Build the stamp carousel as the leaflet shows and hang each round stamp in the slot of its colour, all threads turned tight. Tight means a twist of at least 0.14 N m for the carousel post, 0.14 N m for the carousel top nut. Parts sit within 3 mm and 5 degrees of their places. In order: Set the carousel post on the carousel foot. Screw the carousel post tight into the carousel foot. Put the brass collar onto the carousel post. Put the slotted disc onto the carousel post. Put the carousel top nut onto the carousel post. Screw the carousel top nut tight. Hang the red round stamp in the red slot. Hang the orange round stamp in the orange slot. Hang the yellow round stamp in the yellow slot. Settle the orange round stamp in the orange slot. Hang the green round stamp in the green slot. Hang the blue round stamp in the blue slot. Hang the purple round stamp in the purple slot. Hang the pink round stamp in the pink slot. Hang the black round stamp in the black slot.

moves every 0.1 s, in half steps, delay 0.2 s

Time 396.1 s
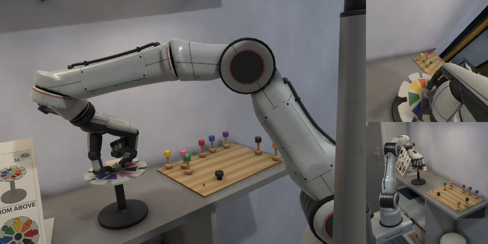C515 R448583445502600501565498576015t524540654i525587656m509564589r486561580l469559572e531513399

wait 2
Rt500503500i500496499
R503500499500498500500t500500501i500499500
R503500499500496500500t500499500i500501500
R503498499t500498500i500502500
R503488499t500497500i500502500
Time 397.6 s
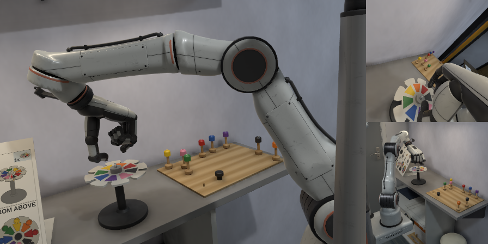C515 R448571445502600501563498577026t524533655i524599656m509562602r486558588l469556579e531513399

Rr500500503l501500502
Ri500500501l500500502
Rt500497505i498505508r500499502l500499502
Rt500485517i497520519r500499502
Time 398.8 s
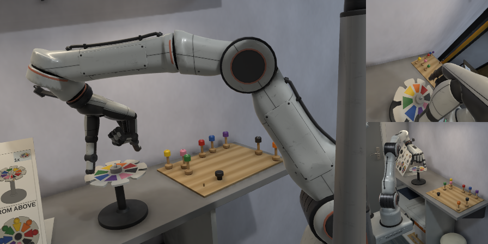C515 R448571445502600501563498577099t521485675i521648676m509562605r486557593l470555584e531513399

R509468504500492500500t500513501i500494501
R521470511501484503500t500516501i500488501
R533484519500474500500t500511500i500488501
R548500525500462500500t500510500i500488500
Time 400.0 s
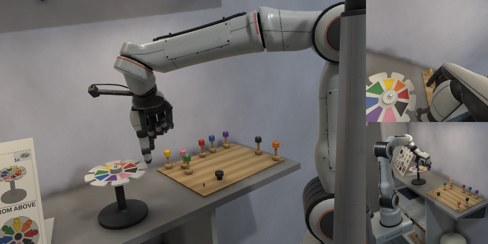C515 R473575459501600500490500599044t522522677i521611678m509562605r486557593l470555584e580503390

R563524532500450500500t500509500i500494500
R554522530502456501500t500503500i500496500
R549518528501462503500t500504500
R542516523501466503500t500502499i500495499r500500499l500501500
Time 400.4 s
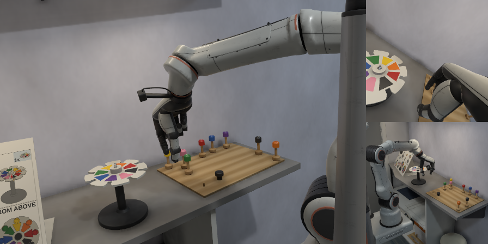C515 R488581467501600500448501585027t522533677i522600678m509562605r486557594l470555584e590505379

R542516523500466500500t500502500i500499500r500500501
R542518523500466500500
R542518525500466500500r500500501
R541516522500468500500
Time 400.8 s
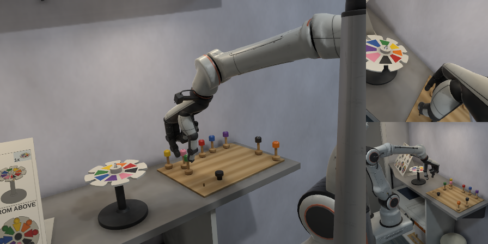C515 R496584471501600500429500571024t522535677i522597678m509562605r486557594l470556584e588506373

R541518522500466500500
R542518523498464499500
R543518526498462499500
R547520527498460499500
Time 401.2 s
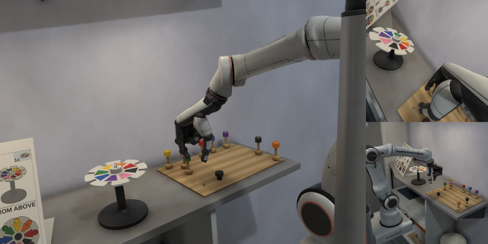C515 R506589477500600500412500547024t522535677i522598678m509562605r486557594l470556584e581505375

R553524530498456499500
R551526529498456499500
R547528527499460497500
R535528520499470497500
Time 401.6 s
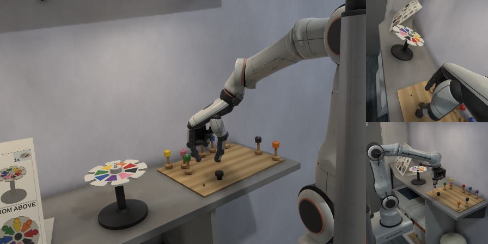C515 R515593482499600501402499520024t522535677i522598678m509562605r486557594l470556584e574503386

R524526510497482497500
R510518502497492497500
hold
hold
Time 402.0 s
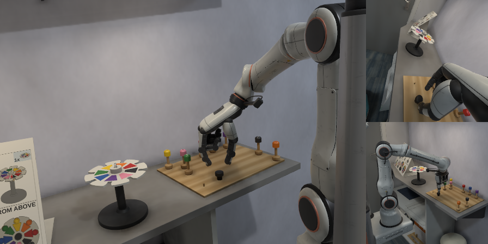C515 R521598486500600500400500501024t522535677i522598678m509562605r486557594l470556584e572503395

hold
R502498501
R502502501
R500514500
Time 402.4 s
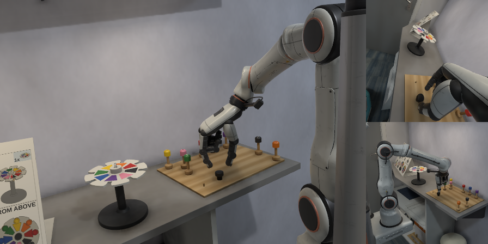C515 R521599486500600500400500500024t522535677i522598678m509562605r486557594l470556584e572503395

R498528499
R498538499
R500540500
R500530500
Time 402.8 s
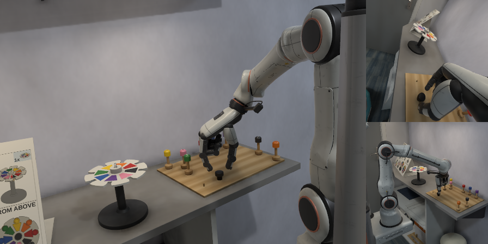C515 R521604486501600499400501500024t522535677i522598678m509562605r486557594l470556584e571503397

R500518500
R501508498
R501502498
hold
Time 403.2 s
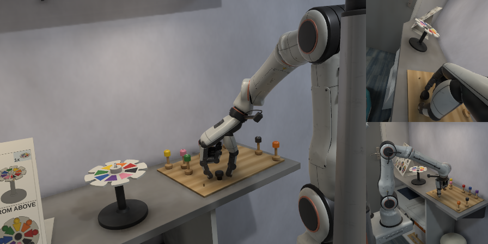C515 R521609486501600500400501500024t522535677i522598678m509562605r486557594l470556584e571503399

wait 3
R500500500
hold
hold
Rt500502500i500498500
Rt500506500i500494500
hold
Rt500505500i500494500
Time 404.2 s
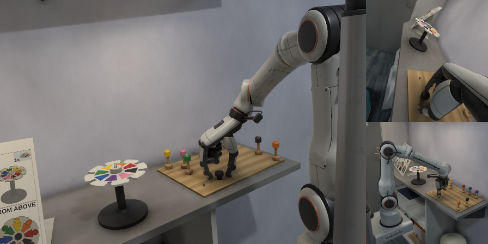C515 R521609486501600500400501500019t522538677i522594679m509562605r486557594l470556584e571503399

Rt500505500i500494500
Rt500505500i500493500
Rt500501500i500496500
Rt500504498i500494498r500500499
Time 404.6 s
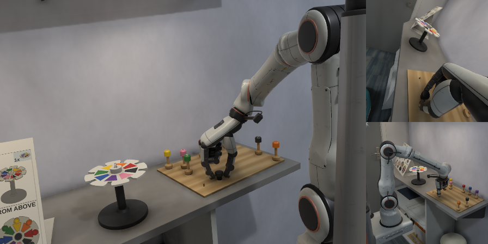C515 R521609486501600500400501500012t522542677i522590679m509562605r486557594l470556584e571503399

Rt500509497i501490496m500500496r500500496l500500497
Rt501514496i502488496l501501496
Rm500500495r500500496
R501488498m500500495r500500496l501501496
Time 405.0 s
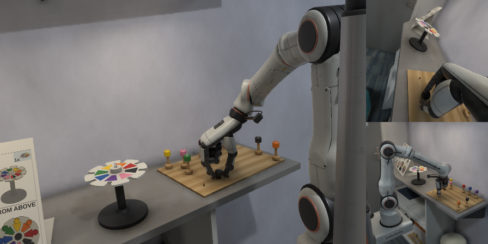C515 R521609486501600500400501500008t521544676i522585677m509562602r486557590l470556581e571503399

R499472497r500500496
R490452493500496500500m500500496r500500496l500501497
R479438489500490500500m500500496r499501496l500501497
R459432478500480500500
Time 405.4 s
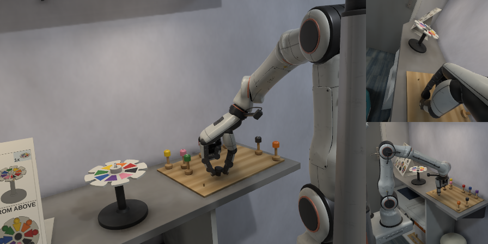C515 R520604485500600500400500499008t522545676i523585678m509562597r486557586l470557577e571503397

R441434465500472500500m500500496r500501496l500501497
R426444459498466499500m500500496l500501497
R421454457498462499500m500501496r500501497
R417462455497460501500
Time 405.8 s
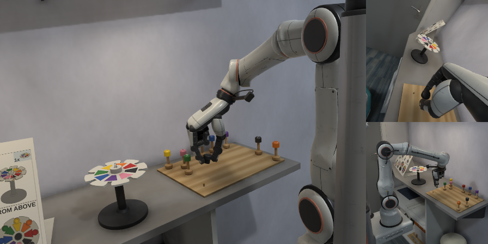C515 R505588477501600501403501476008t522545676i523585678m509563591r486558581l469559573e571503396

R416464452497460501500m500501498r499502499
R414466452497460501500
R414466452497460501500
R416466452497460503500r500502499
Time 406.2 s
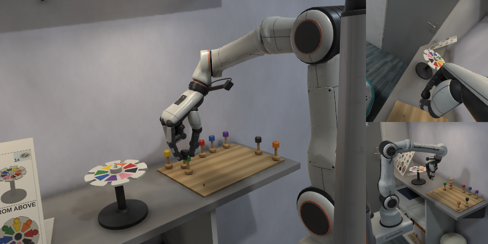C515 R487580467502600501415502448009t522545676i523585678m510564589r486560580l469559573e567503402

R414466452497460503500
R415466450497460501500
R417466451499460502500
R418466453499462502500
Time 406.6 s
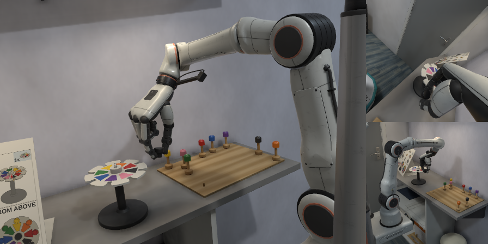C515 R468573457501600501435502424009t522545676i523585678m510564589r486561580l469559572e557505409

R422466455497464501500
R430472461497466501500
R443480466497472501500
R460492476497480501500
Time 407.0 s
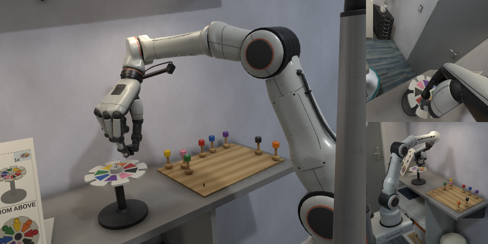C515 R451566447501600501458501409009t522545676i523585678m510564589r486561580l469559572e543511416

R478504486499490502500
R492506494499496502500
hold
R503498499499500502500
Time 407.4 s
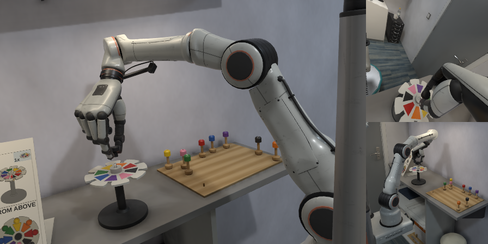C515 R446567445501600501465501406009t522545676i523585678m510564589r486561580l469559572e536514418

Rt503511497
hold
hold
R504496500
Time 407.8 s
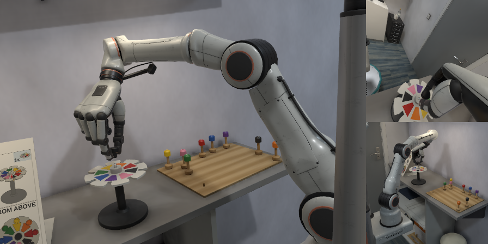C515 R446567444500600500465500406009t523545676i523586678m510564589r486561580l469559572e536514418

R506496501
hold
hold
hold
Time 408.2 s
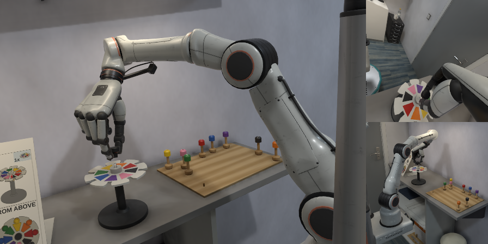C515 R447567445500600500465500406009t523545676i523586678m510564589r486561580l469559572e537514418

R502502501
R499506502
R500508500
R501506498t500510497
R503504499
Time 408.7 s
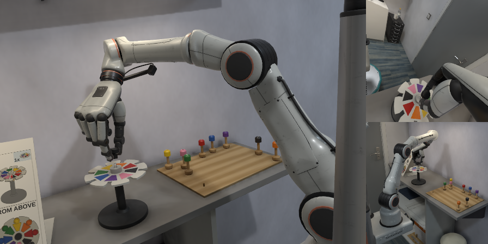C515 R446568445500600500465500406009t523545676i523586678m510564589r486561580l469559572e536514419

R504504500
R504504500
R503504499
R503504499
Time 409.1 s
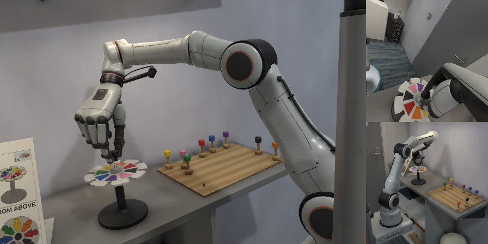C515 R446570445500600500465500406009t522545676i523586678m510564589r486561580l469559572e536514419

R503504499
R504504500
R504504500
R502504501
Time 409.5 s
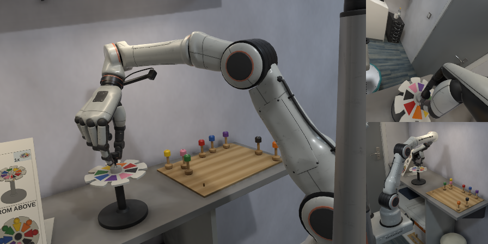C515 R446571445500600500465500406009t522545676i523586678m510564589r486561580l469559572e536514418

R502504501
R503504499
Rt501507499
hold
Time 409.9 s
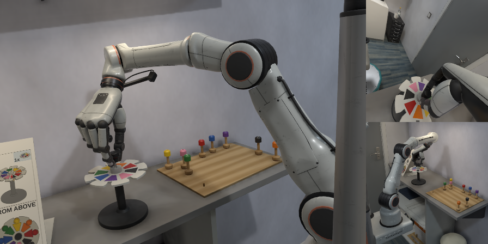C515 R446572445500600500465500406004t522548675i523583677m510564589r486561580l469559572e536514418

hold
Rt501508498i501492498
R504498500500500504500
hold
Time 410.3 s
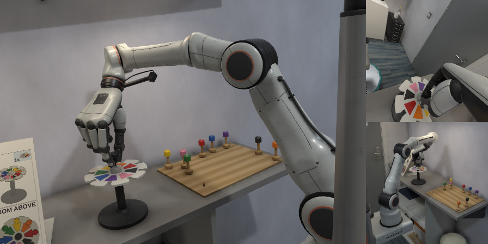C515 R446572445500600500465500406004t523548675i523583677m510564589r486561580l469559572e536514418

R504496500498500504500
R502498501498500504500
R504498502500500504500
R504498500500500504500
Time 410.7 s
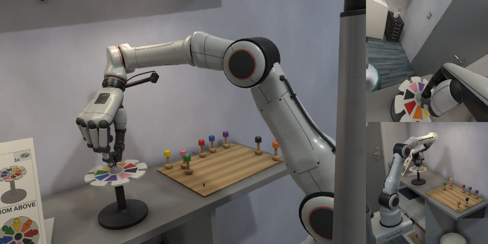C515 R446572445497600500465499406004t523548675i523583677m510564589r486561580l469559572e538514418

R505498498498500504500
R503498499498500504500
R503498499500500504500
R504496500500500504500
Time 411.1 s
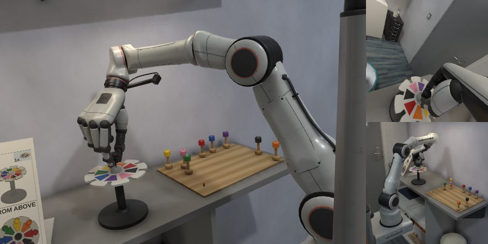C515 R446572445495600499465497406004t523548675i523583677m510564589r486561580l469559572e539513418

R504496500500500504500
R503498499498500504500
R503500499498500504500
hold
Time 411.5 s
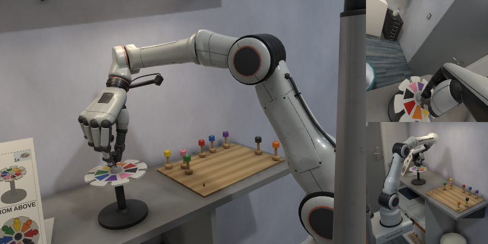C515 R446572445492600499465496406004t523548675i523583677m510564589r486561580l469559572e540512417

R504498500501500503500
hold
R503496499499500502500
hold
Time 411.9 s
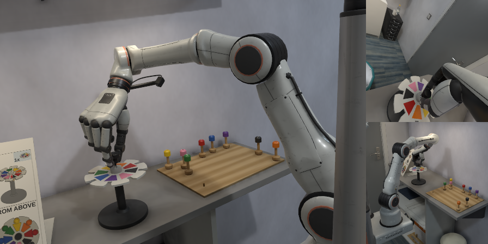C515 R446572445490599499465495406004t523548675i523583677m510564589r486561580l469559572e541512417

hold
R504500500
R504502500
R503502499
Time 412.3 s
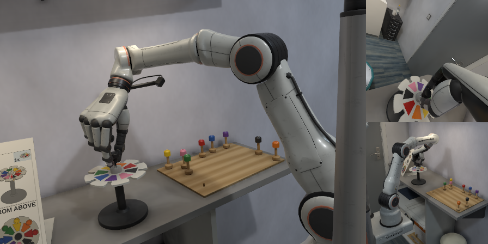C515 R446573445489599498465495406004t523548675i523583677m510564589r486561580l469559572e541512417

R503502499
R503502499
R502502501
R503502499
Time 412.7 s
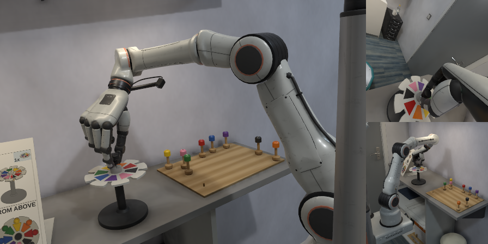C515 R446574445489599498465495406004t523548675i523583677m510564589r486561580l469559572e541512417

R504502500
hold
hold
R503498499
hold
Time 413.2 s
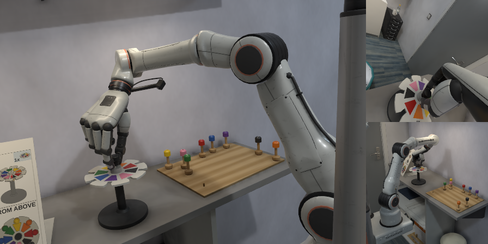C515 R446574445489599498465495406004t523548675i523583677m510564589r486561580l469559572e541512417

Rt501506499i501493498
Rt500502499i500498499
Rt500499500i500501500
Rt500499500i500501500
Rt500498500i500502500
Rt500497500i500502500
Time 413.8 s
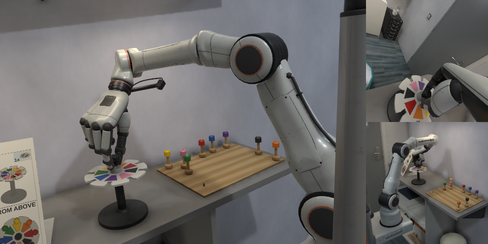C515 R446574445489599498465495406006t523547675i523585677m510564589r486561580l469559572e541512417

Rt500494500i499507500m500499502r500499502l500499502
Rt500491501i499510501m500500503r500500505l500499504
Rt499492501i499509501m499498510r500497508l500498504
Rm500499506r500499504l501498508
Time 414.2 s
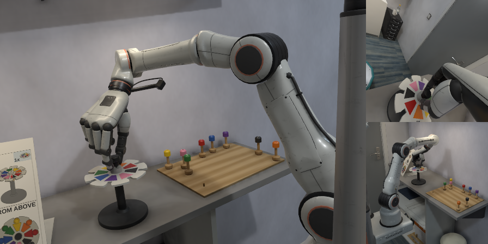C515 R446574445489599498465495406013t522542675i523589677m510563590r486561581l469559574e541512417

Ri499502500m500499510r500496506
Ri499501500m500500507r500498507l500501504
Rm499500507r500498505l501500503
R503490499r500500503
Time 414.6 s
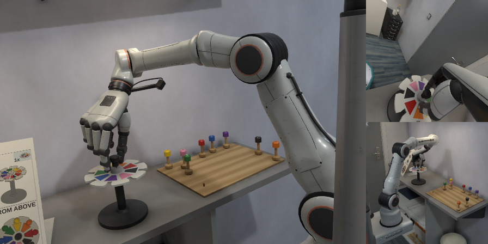C515 R446574445489599498465495406022t522536676i521597678m509561602r486557590l469557582e541512417

R503484499503498499500
R503486499505494498500l500499501
R503494499505492498500
R503498497506492496500
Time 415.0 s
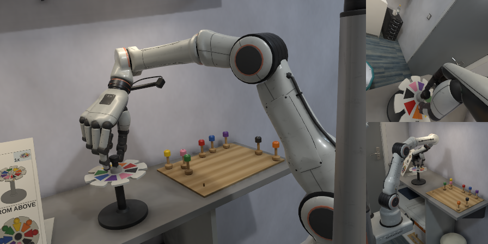C515 R446572445490600500467497406023t522536676i521598678m509561604r486557593l470556584e541512417

R503498499506492496500
R503496499506490496500
R503496499506490496500
R503496497506492496500
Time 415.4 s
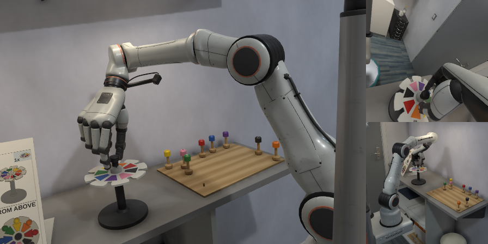C515 R446572445493600504474502404023t522536676i521598678m509561604r486557593l469555585e538513417

R503498497508492497500
R503498497508490497500
R503496497506490496500
R503496499506492496500
